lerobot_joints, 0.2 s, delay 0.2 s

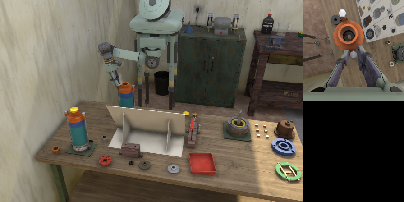R joints 83 100 -63 103 -59 100 -45, 629 -160 290, 9 30 -95, 96 -26 0, 25. Torso joints 618. Base. Camera 2137 406 1142, -83 -18 -53, -21 98 0
{"j1.pos": 83.3, "j2.pos": 99.9, "j3.pos": -63.5, "j4.pos": 103.2, "j5.pos": -59.2, "j6.pos": 100.2, "j7.pos": -45.1, "grip.pos": 21, "t1.pos": 617.7, "forward.pos": 0.0, "left.pos": 0.0, "turn_left.pos": 0.0}

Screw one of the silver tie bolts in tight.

{"j1.pos": 79.1, "j2.pos": 107.9, "j3.pos": -67.1, "j4.pos": 104.7, "j5.pos": -63.8, "j6.pos": 104.0, "j7.pos": -41.5, "grip.pos": 21, "t1.pos": 617.8, "forward.pos": 0.1, "left.pos": 0.0, "turn_left.pos": 0.0}
